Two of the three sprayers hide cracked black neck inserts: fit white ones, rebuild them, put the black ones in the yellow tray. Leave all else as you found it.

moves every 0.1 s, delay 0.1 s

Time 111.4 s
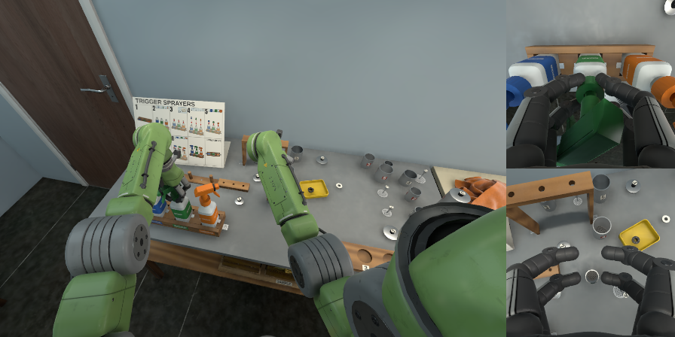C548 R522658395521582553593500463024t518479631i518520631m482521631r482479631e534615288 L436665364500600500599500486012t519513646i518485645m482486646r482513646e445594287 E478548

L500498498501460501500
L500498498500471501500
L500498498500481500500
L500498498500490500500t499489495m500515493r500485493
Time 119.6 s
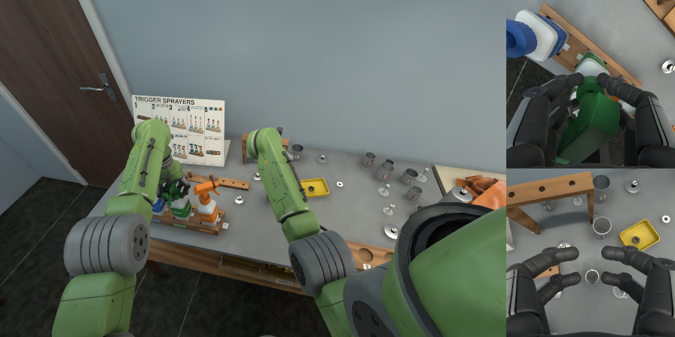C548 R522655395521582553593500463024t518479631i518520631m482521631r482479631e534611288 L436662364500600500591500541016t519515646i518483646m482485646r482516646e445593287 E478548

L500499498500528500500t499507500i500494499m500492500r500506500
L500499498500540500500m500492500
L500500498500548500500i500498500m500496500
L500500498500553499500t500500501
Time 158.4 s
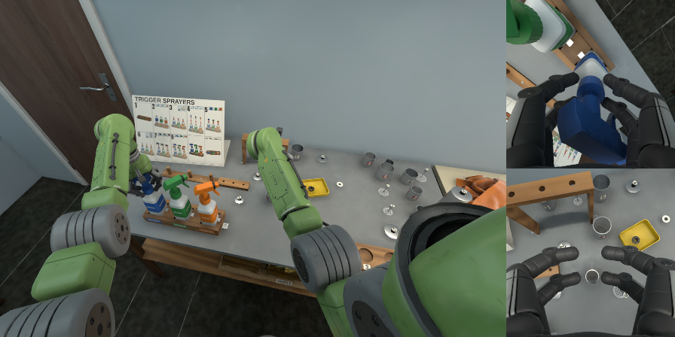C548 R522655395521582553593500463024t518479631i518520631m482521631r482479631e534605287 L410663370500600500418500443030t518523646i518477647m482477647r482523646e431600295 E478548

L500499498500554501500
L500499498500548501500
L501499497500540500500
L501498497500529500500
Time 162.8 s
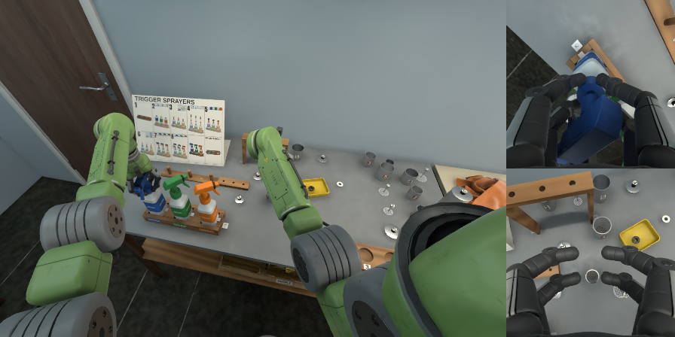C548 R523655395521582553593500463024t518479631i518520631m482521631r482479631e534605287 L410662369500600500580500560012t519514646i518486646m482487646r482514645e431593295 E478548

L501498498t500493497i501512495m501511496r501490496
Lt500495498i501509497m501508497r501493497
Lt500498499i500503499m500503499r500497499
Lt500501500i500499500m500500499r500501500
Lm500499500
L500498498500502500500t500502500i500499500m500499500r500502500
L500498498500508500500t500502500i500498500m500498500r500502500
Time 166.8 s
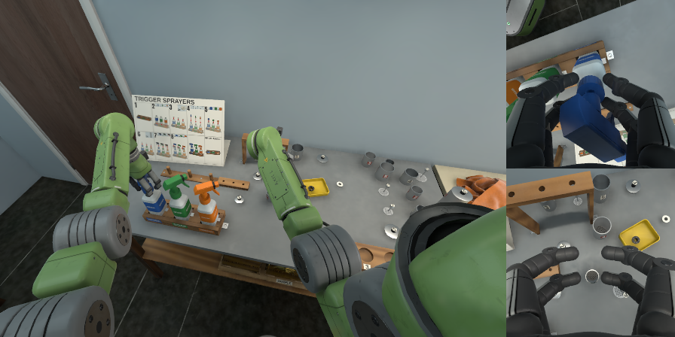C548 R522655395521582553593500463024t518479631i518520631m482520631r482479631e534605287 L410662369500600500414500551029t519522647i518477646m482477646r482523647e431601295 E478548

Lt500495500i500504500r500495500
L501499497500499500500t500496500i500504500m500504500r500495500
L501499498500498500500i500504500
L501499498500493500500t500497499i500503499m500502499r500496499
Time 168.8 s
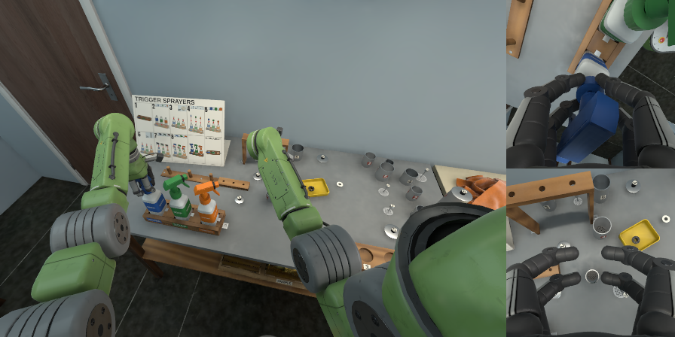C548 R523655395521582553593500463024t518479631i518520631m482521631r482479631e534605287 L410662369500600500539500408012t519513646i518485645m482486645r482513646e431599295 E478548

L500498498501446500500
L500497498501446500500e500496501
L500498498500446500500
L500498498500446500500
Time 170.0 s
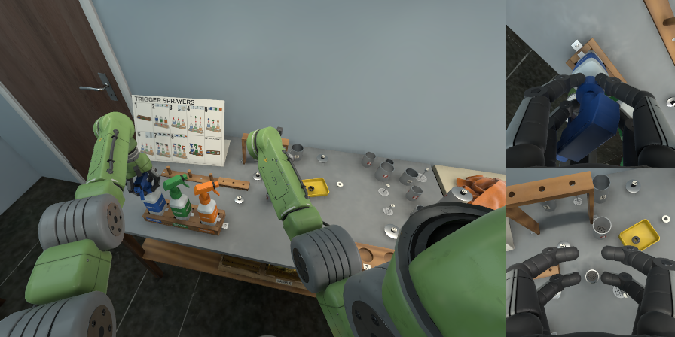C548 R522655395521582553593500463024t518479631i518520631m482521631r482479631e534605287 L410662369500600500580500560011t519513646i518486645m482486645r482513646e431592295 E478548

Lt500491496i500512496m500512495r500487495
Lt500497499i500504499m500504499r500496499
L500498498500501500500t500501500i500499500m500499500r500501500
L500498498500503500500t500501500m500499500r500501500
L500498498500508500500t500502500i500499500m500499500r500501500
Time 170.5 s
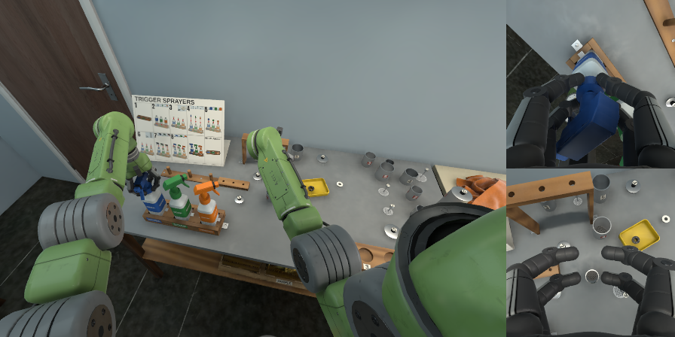C548 R522655395521582553593500463024t518479631i518520631m482521631r482479631e534605288 L410661370500600500580500560015t519514646i518484646m482484646r482515646e431592295 E478548

L500499498501515500500t500502500i500498500m500498500r500502500
L500499498501528500500t500507500i500494500m500494500r500506500
Re499499502 L500499497500540500500t499507500i500493500m500492500r500507499e500508500
L501499497500549500500i500495500m500491500
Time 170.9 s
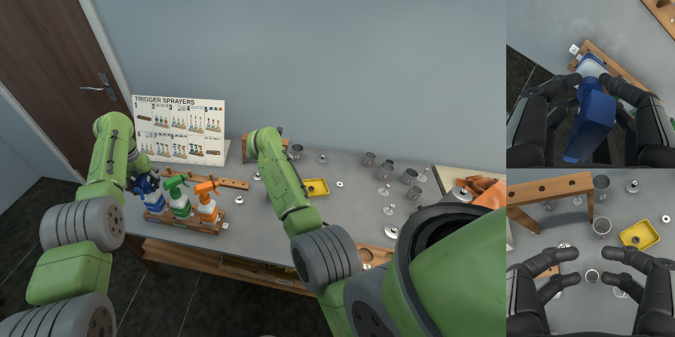C548 R522655395521582553593500463024t518479631i518520631m482520631r482479631e534605288 L410661370500600500591500541020t519518646i518481646m482482646r482518647e431593295 E478548

L501500497500553500500i500499501m500497501r500503500
L501500498500555500500t500501500m500500501r500501501
L501500498500556500500
L501499498500556500500
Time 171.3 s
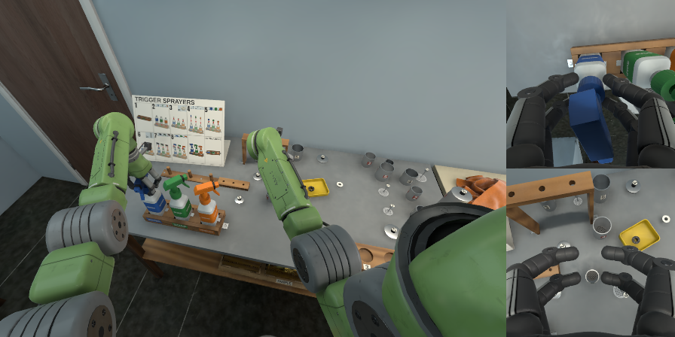C548 R523655395521582553593500463024t518479631i518520631m482520631r482479631e534605287 L410662369500600500595500469030t518523646i518477647m482476647r482524646e431597295 E478548

L500499497500556500500m500501500
L500498498500556500500
L500499497500556500500
L501499498500556500500
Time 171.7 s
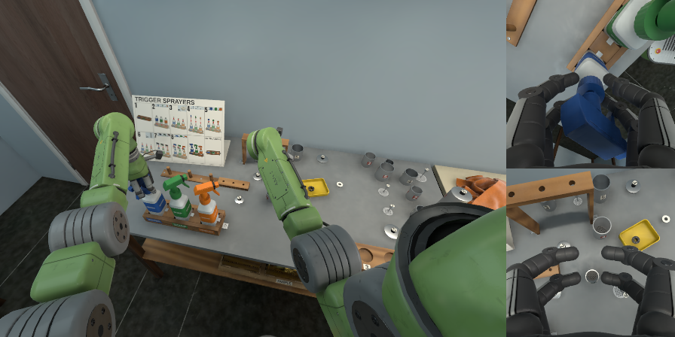C548 R522655395521582553593500463024t518479631i518520631m482521631r482479631e534605287 L410662369500600500535500406030t518523646i518478647m482477647r482524647e431598295 E478548

L501500498500556500500
L500499498500556500500
L500499498500555500500
L500499497500556500500
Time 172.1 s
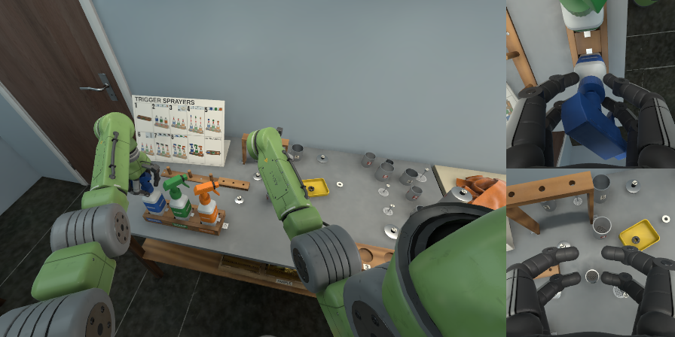C548 R522655395521582553593500463024t518479631i518520631m482521631r482479631e534605287 L410662369500600500458500409030t518523646i518478647m482477647r482524647e431599295 E478548

L500498498500556500500
L501499498500556500500
L501499498500556500500
L501499498500556500500
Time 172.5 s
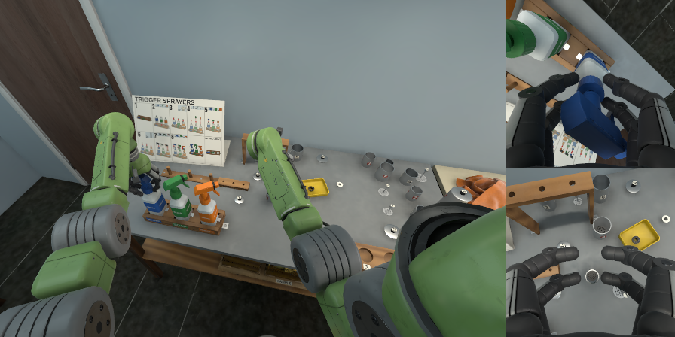C548 R523655395521582553593500463024t518479631i518520631m482520631r482479631e534605287 L410662370500600500406500467030t518523646i518478647m482477647r482524647e431600295 E478548

L500499498500555500500
L500499498500549500500
L500499497500541500500
L501499498500529500500
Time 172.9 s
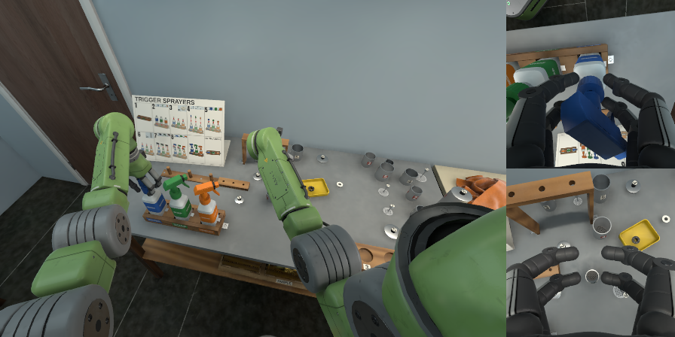C548 R522655395521582553593500463024t518479631i518520631m482521631r482479631e534605287 L410662370500600500405500532030t518523646i518478647m482477647r482524647e431600295 E478548

L501499498500518500500
L501499498500509500500
hold
hold
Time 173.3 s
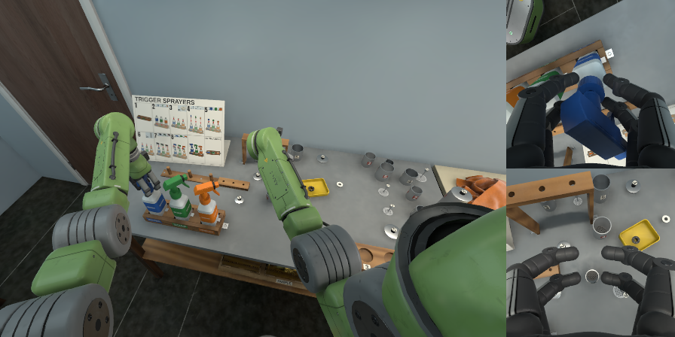C548 R522655395521582553593500463024t518479631i518520631m482521631r482479631e534605287 L410662370500600500420500560030t518523646i518478647m482477647r482524647e431600295 E478548

L500499498500498500500t500498500i500503500m500503500r500497500
L500499498500497500500t500496500i500505500m500505500r500494500
L500498497501497500500t500496500i500505500m500505500
Lt500496500i500506500m500505500r500494500
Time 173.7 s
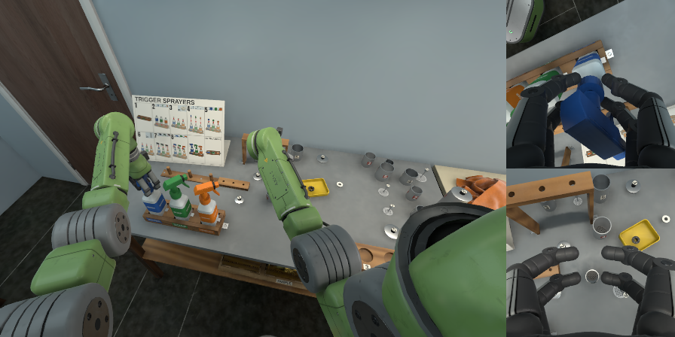C548 R522655395521582553593500463024t518479631i518520631m482521631r482479631e534605287 L410662370500600500418500558024t518520646i518481647m482480647r482520647e431600295 E478548

L500499498500499500500t500496500m500505500r500495500
L500499498500498500500t500496500
L501499498500493500500t500498499i500506498m500505498r500494498
L501499498500485500500t500493497i500514495m500513495r500487495
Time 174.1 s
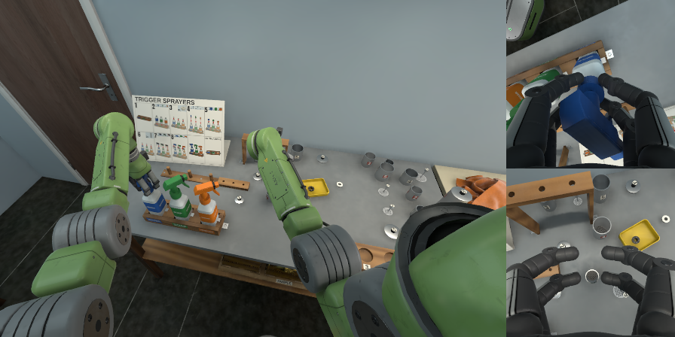C548 R522655395521582553593500463024t518479631i518520631m482521631r482479631e534605288 L410662370500600500417500556017t518517647i518483647m482483647r482516647e431600295 E478548

L501499498500472500500t500488495i500520491m500519491r500481491
L500499498500460500500r500481491e500499500
L500498498500452500500t500488495i500520491m500517492r500480491
L500498498500449500500
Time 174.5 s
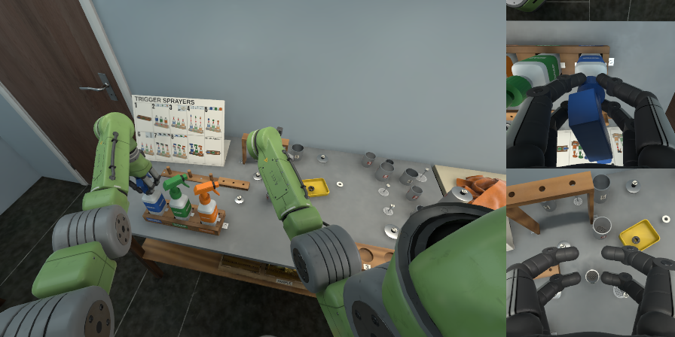C548 R522655395521582553593500463024t518479631i518520631m482521631r482479631e534605287 L410662369500600500402500522012t519514645i518487646m482487645r482514646e431600295 E478548

L500498498500446500500m500517494
Re499499502 L500498498500446500500e500499501
L500498498500446500500m500517493
L500498498500446500500
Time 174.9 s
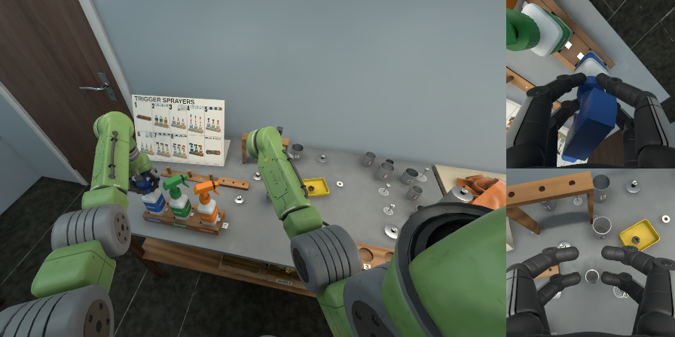C548 R522655395521582553593500463024t518479631i518520631m482521631r482479631e534605287 L410661370500600500419500442011t519514645i518487646m482487646r482514646e431600295 E478548

L500498497500446500500
L500498497500446500500
L500498498500446500500
L501498498500446500500
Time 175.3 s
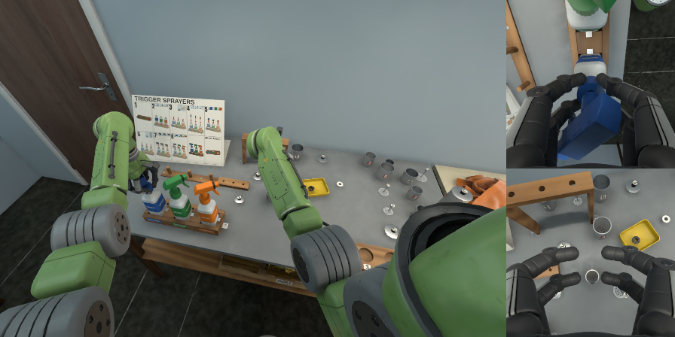C548 R523655395521582553593500463024t518479631i518520631m482521631r482479631e534605287 L410661369500600500482500402011t519514645i518487646m482488646r482514646e431599295 E478548

L501498497500446501500
L501498497500446500500
L501498498500446500500
L501498498500446500500
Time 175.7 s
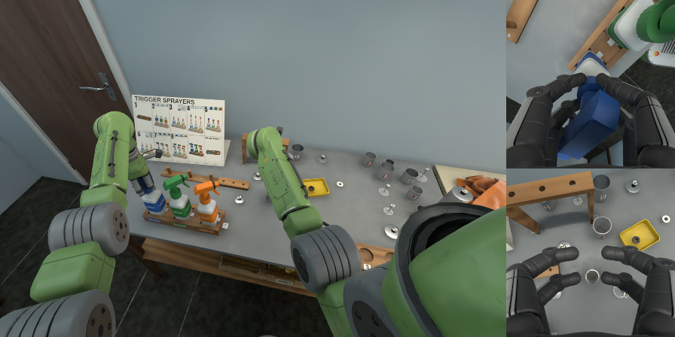C548 R523655395521582553593500463024t518479631i518520631m482520631r482479631e534605287 L410661369500600500556499417011t519514645i518487646m482488646r482514646e432598295 E478548

L501498498501446500500e500496500
L501498498501446500500
L501497498500446500500e500495500
L501497498500446500500
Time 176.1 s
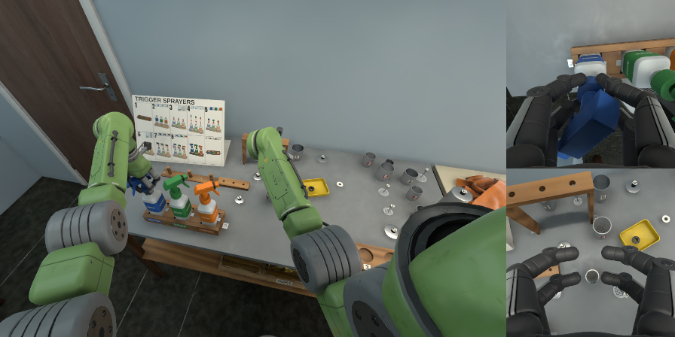C548 R523655395521582553593500463024t518479631i518520631m482521631r482479631e534605287 L410661369500600500598500479011t519514645i518487646m482488646r482514646e431596295 E478548

L501497498500452500500
L501496498500460500500
L501496498500471500500
L501498498500481500500
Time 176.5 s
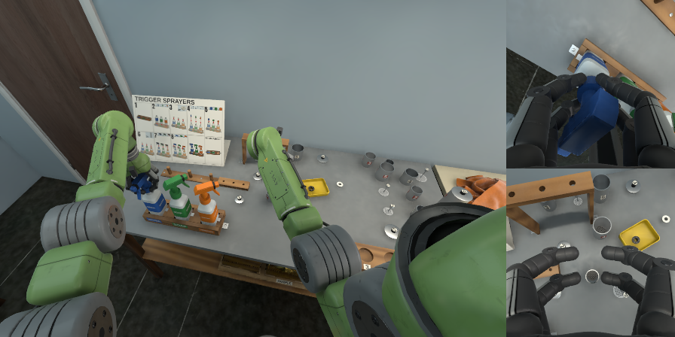C548 R523655395521582553593500463024t518479631i518520631m482521631r482479631e534605287 L410660369500600500593500536011t519513645i518487646m482488646r482514646e431593295 E478548

L500499498500491500500
L500500498500497500500
hold
hold
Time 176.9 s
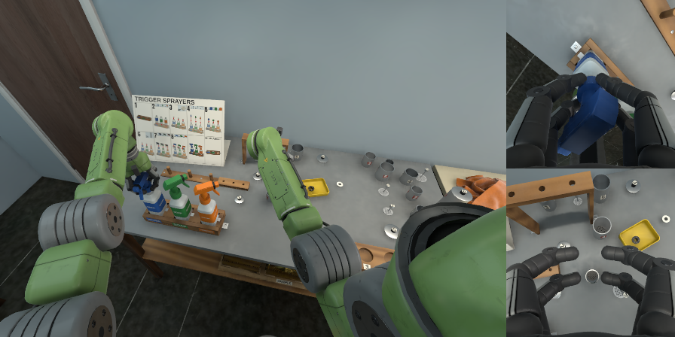C548 R523655395521582553593500463024t518479631i518520631m482521631r482479631e534605288 L410660370500600500585500552011t519513645i518487646m482488646r482514646e431592295 E478548

Re499495503 L501494497e500493501
L501488497500501500500
L500482498500505500500
L501480497500507500500
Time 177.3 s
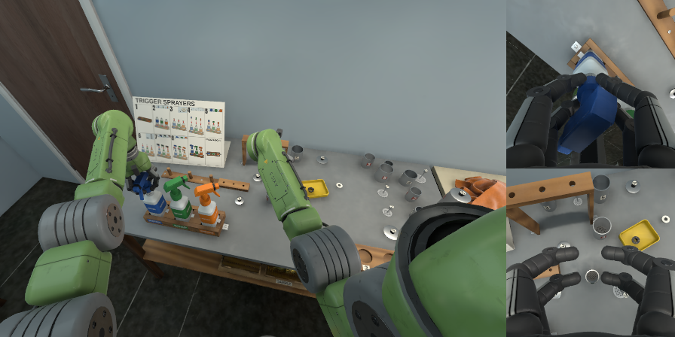C548 R523657395521582553593500463024t518479631i518520631m482521631r482479631e534606287 L410660369500600500586500551011t519513645i518487646m482488646r482514646e431592295 E478548

L500479499501507500500
L500486498500506500500i501519492m501516493r501480492
L500491498i501519492m501516493r501480492
Li501519492m501516493r501480492
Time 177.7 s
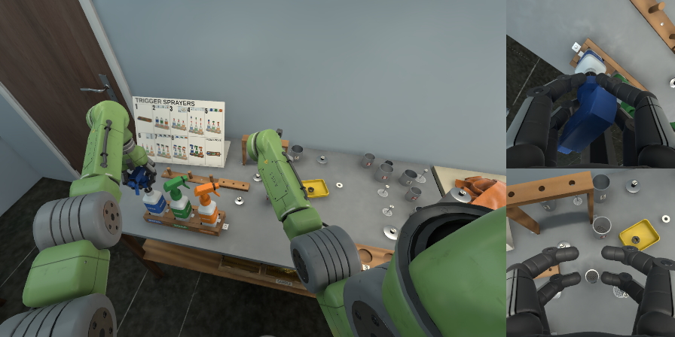C548 R522657395521582553593500463024t518479631i518520631m482521631r482479631e534606287 L410653370500600500590500543011t519513645i518487646m482488646r482514646e431590295 E478548

Li501519492m501516493r501480491
Li501519492m501516493r501480491
Lt499490496i501519492m501516493r501480491
Li501519492m501516493r501480491
R499499499 L500498497i501519491m501516493r501480491
R493498499500499500500 L500492498500502500500i501519492m501516493r501480491
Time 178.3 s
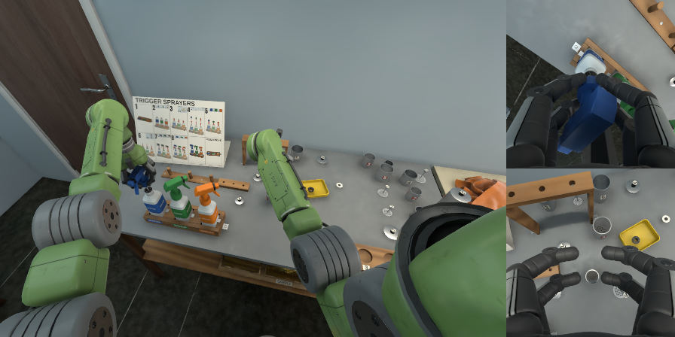C548 R522657395521582553593500463024t518479631i518520631m482521631r482479631e534606287 L410652369500600500590500543011t519514645i518487646m482488646r482514646e431589295 E478548

R485497499500497500500 L500485498500504500500i502519492m502516493r501480491
R474495499500495500500 L501474498500506500500i502519492m502516493r502480491
R464494500500493500500 L501466497500507500500i502519492m502515493r502481491
R455494500500492500500 L500457498500509500500i502518491m502515493r502481491
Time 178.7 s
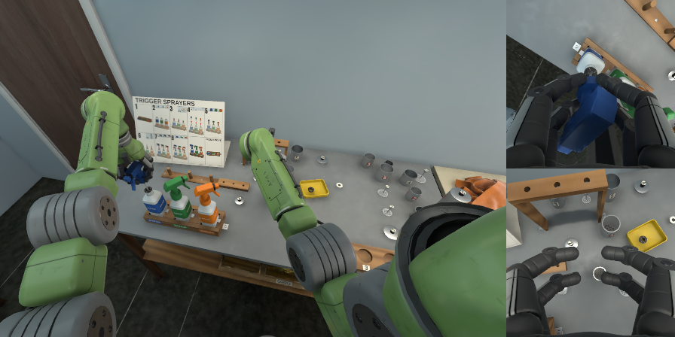C548 R516656395519582554594500467024t518479631i518520631m482521631r482479631e532605288 L410647369500600500592500538011t519514645i518487646m482488646r482514646e431586295 E478548

R449493500500491500500 L500453498500510500500i502518492m502515494r502481492
R446493501500490500500 L500455498500509500500i502519491m502515493r502481491
R446493501500490501500 L501462498500508500500i502519492m502516493r502480491
R446494501500490501500 L501473498500506500500i502519491m502516493r502481491
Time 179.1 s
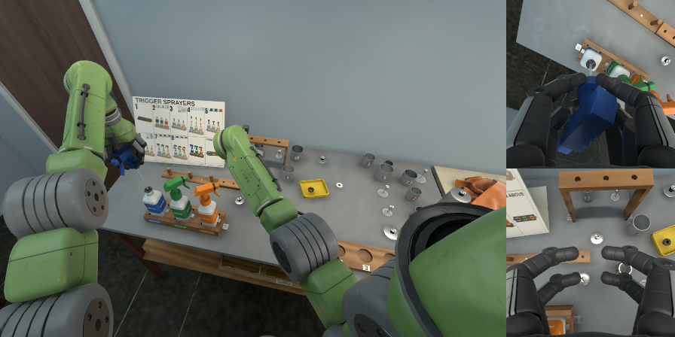C548 R493653396512582556598499481024t518479631i518520631m482520631r482479631e525604292 L410627369500600500597500525011t519514645i518487646m482488646r482514646e431575295 E478548

R446494500500490501500 L500482497500504500500i502519491m502516493r502481491
R447494500501490500500 L494489494499501500500i502519491m502516493r502481491
R447494499501490500500 L487492490500497500500i502519491m502516493r502481491
R447495499500490501500 L476494486500494499500i502519491m502516493r502481491
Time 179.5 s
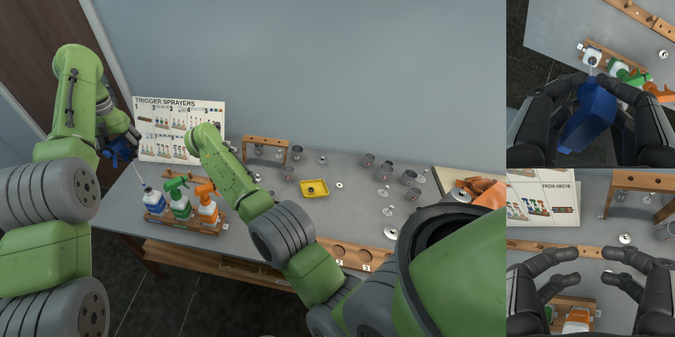C548 R471652396504582557600499494024t518479631i518520631m482520631r482479631e516602297 L408620369500600500598500521011t519514645i518487646m482488646r482514646e431569295 E478548

R446496498500490501500 L465495483500492499500i502519491m502516493r502480491
R446497496500490501500 L455497482500490500500i502519491m502516493r502480491
R446498495500489501500 L451501483500489500500i502519491m502516493r502481491
R447499493500489501500 L455504485500489500500i502519491m502516493r502481491
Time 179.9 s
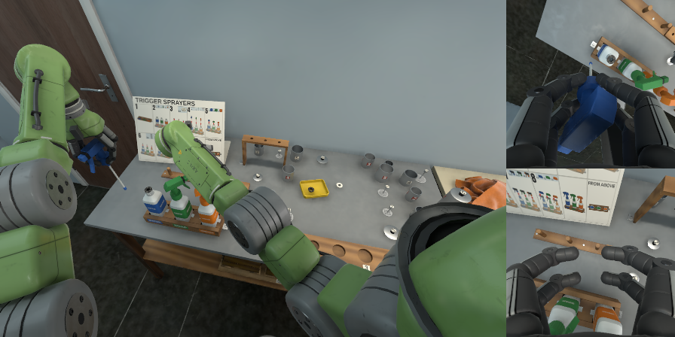C548 R451650396497582557600499506024t518479631i518520631m482520631r482479631e505598302 L396619363500600500595500531011t519514645i518487646m482488646r482514646e424568292 E478548

R448500491500489501500 L462504488500490501500i502519491m502516493r502481491
R450503487500488501500 L473503490500492501500i502519491m502516493r502480491
R452505483500487501500 L484500492500494501500i502519491m502516493r502480491
R456508476500487501500 L495499495i502519491m502516493r502480491
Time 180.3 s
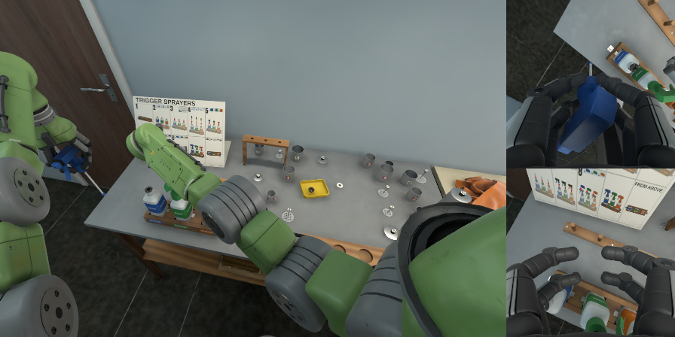C548 R426651391487582555597499524024t518479631i518520631m482520631r482479631e494593304 L378621358500600500589500545011t519514645i518487646m482488646r482514646e416566290 E478548

R461510471501488501500 Li502519491m502516493r502481491
R471513468500489501500 Li502519491m502516493r502481491
R481512470500491501500 Li502519491m502516493r502481491
R490509477500493501500 L502499498i502519491m502516493r502480491
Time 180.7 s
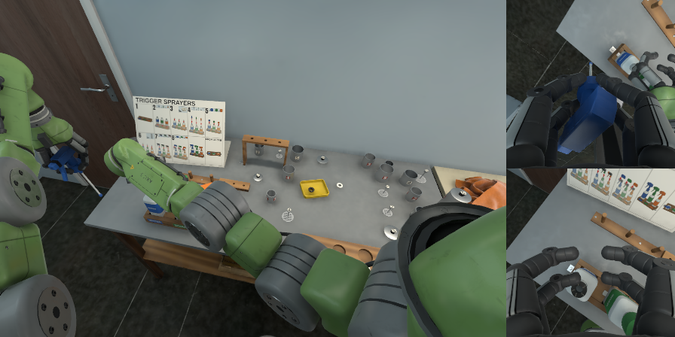C548 R410656380478582552592500540024t518479631i518520631m482520631r482479631e487593301 L377621358500600500589500546011t519514645i518487646m482488646r482514646e415566290 E478548

R496507484 Lt499489496i502519491m502516493r502480491
R500503491500498500500 Li502519491m502516493r502480491
R501501496 Li502519491m502515493r502481491
Lt499490496i502518492m502515494r502482492
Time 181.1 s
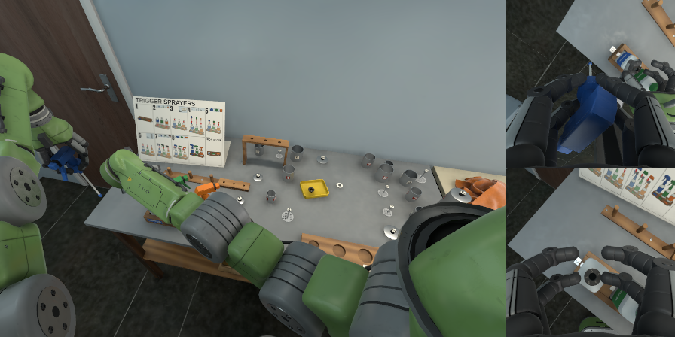C548 R408659374475582551590500544024t518479631i518520631m482520631r482479631e487597298 L377621358500600500589500546010t519513646i518487646m482488646r482514646e415566290 E478548

Lt499491496i502517492m502513494r502483492
Lt499492496i502516493m502512495r502484493
R503499499 Li502515493m502512495r502484493
Li502515493m503512495r502484493
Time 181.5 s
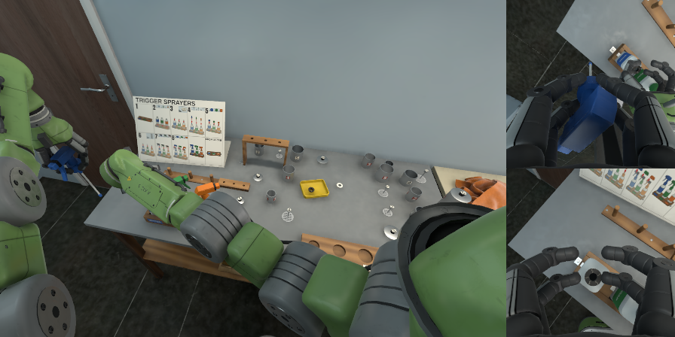C548 R408659374475582551590500544024t518479631i518520631m482520631r482479631e487596298 L377621358500600500589500546011t519514645i518487646m482487646r482514646e415566290 E478548

Lt499490496i502518492m503514494r502481491
Li502519492m503516494r502480491
R503499499 L503499498i502519491m503516493r502480490
R504498499 L504499498t499489496i503519492m503516493r502480491
Li503519492m503516493r503480491
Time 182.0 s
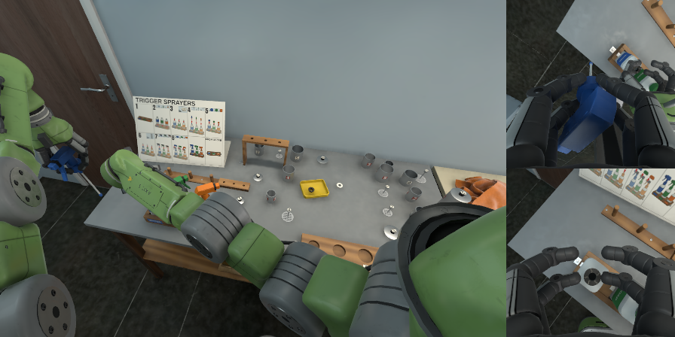C548 R408659374475582551590500544024t518479631i518520631m482520631r482479631e487597298 L377621358500600500589500546011t519514645i518487646m482487646r482514646e415566290 E478548

Li503519491m503516493r503481491
Li503519491m503516493r503481491
L503499498t499491496i503518492m503515494r503482492
R502500500t500498500i500503500m500503500r500498500 Lt499492496i503516493m503513494r503483493
R501503501 Li503516493m503513494r503484493
R501506502t500498500i500502500m500502500 Li503516493m503513495r503484493
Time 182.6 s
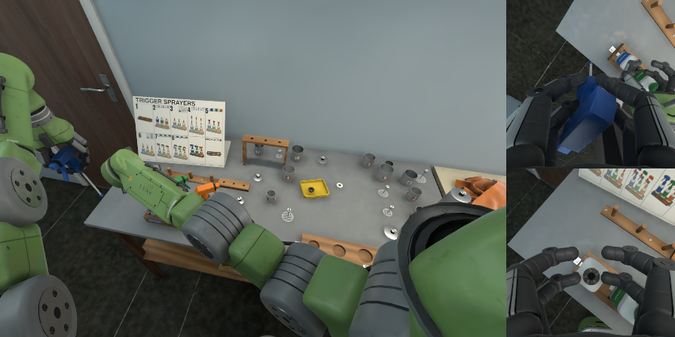C548 R408659374475582551590500544025t518479631i518521631m482521631r482479631e487597298 L378621358500600500589500546011t519513645i518487646m482487646r482514646e415566290 E478548

R501507501 Lt499490496i503518492m503515494r503481492
R501507501 Li503519491m503516493r503480491
R501505500 Lt499489496i503519491m503516493r503480491
R502504499 Li503519491m503516493r503481491
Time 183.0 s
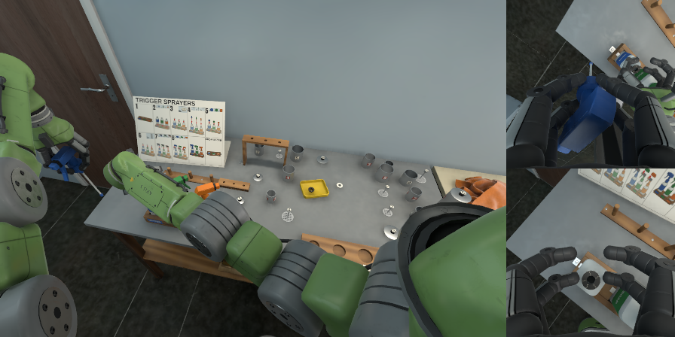C548 R408662375475582551590499544029t518477631i518523631m482523631r482477631e486597299 L378621358500600500589500546011t518513645i518487646m482487646r482514646e415566290 E478548

Li503519491m503516493r503481491
Li503519491m503516493r503481491
Lt499490496i503518492m503515494r503482492
R502499499 Lt499491496i503517492m503514494r503482492
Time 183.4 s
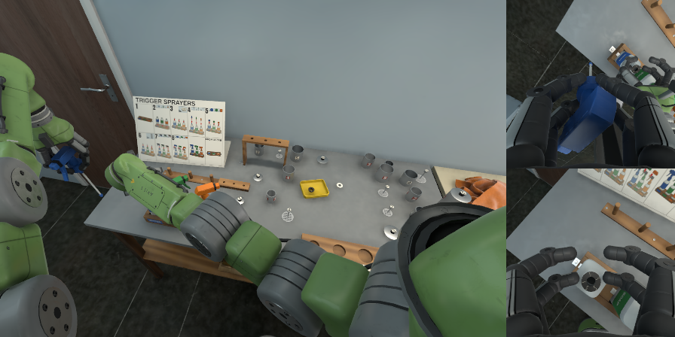C548 R408663375475582551590500544029t518477631i518523631m482523631r482477631e486598299 L378621358500600500589500546011t518513646i518487646m482487646r482514646e415566290 E478548

Li503517492m503514494r503483492
Li503517493m503514494r503483493
Rt500505500i500497500m500497500r500504500 Li503517493m503514494r503483493
Rt500506500i500491500m500491500r500509500 Li503517493m503514494r503483493
Ri500490500m500490500r500505500e500504501 Li503517493m503514495r503483493
Rt500503500i500495500m500495500r500505500 Li503516493m503513495r503483493
Rt500502500i500496500m500500499r500501500 Li503516493m503513495r503483493
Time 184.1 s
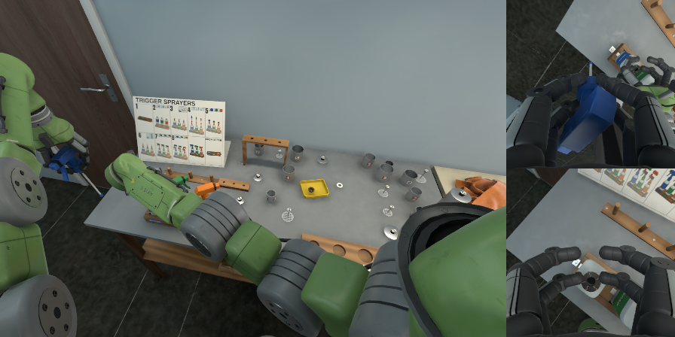C548 R408663375475582551590500544017t518483631i518516631m482517631r482483631e486598299 L378621358500600500589500546011t518513646i518487646m482487646r482514646e415566290 E478548

Rt500502500m500500499 L502498498t499492496i503516493m503513494r503484493
Rt500503500r500501499 Li503516493m503513494r503484493
Rt500500499i500499499m500498499r500502499 Lt499492497i503516493m503513495r503484493
Rt500501498i500496497m500494497r500506497 Lt499490496i503518492m503515494r503481492
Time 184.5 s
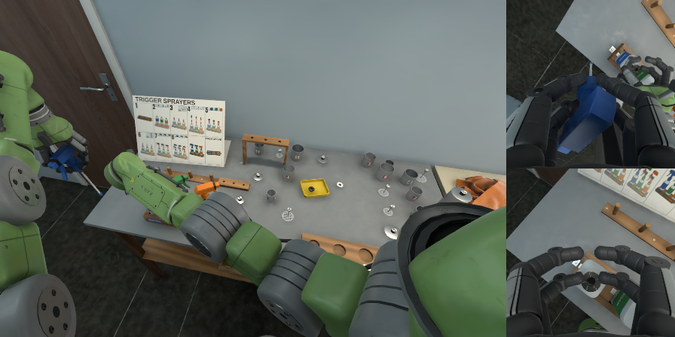C548 R408662375475582551590500544010t518486631i518512631m482517631r482483631e486598299 L378620358500600500589500546011t518514645i518487646m482487646r482514646e415565290 E478548

Rt500503497i500492495m500490495r500510495 Li503519491m503516493r503480491
Rt500506497i500490494m500487493r500513493 Lt499489495i503519491m503516493r503480491
Rt500504498i500493496 Li503519491m503516493r503481491
Ri500497499 Li503519491m503516493r503481491
Li503519492m503516493r503481491
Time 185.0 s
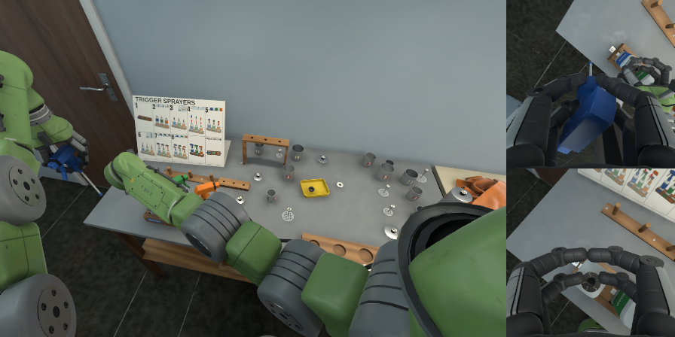C548 R408662375475582551590500544000t518490627i518503625m482517631r482483631e486598299 L378620358500600500589500546011t518513645i518487646m482487646r482514646e415565290 E478548

Rt500497502i500504503m500494497r500507497 Li503519491m503516493r503481491
Rt500495502i500506504m500496498r500504498 Li503519491m503516493r503481491
R502497499t500499501i500502501m500492496r500509496 Li503519491m503516493r503481491
R502496499t500503498i500496497m500487493r500513493 Li503519491m503516493r503481491
R502495498i500494496 Li503519491m503516493r503481491
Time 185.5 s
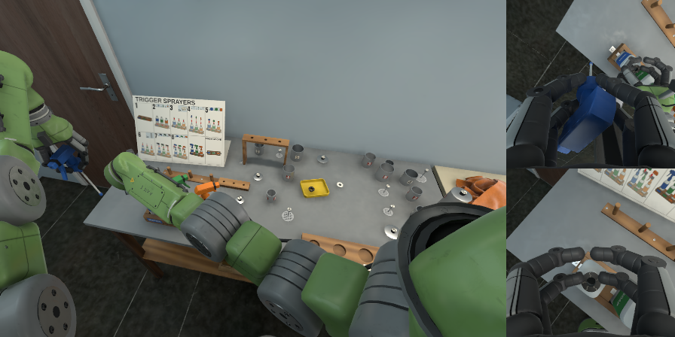C548 R408662375475582551590500544004t518487629i518507628m482517631r482484631e486598298 L378620358500600500589500546011t518513645i518487646m482487646r482514646e415565290 E478548

R503494498 Li503519491m503516493r503481491
R503493498i500498499 Lt499490496i503519491m503516493r503481491
Rt500501500i500499500m500488493 Li503519491m503516493r503481491
R503494497t500497502i500505503m500496498r500505497 Li503519491m503516493r503481491
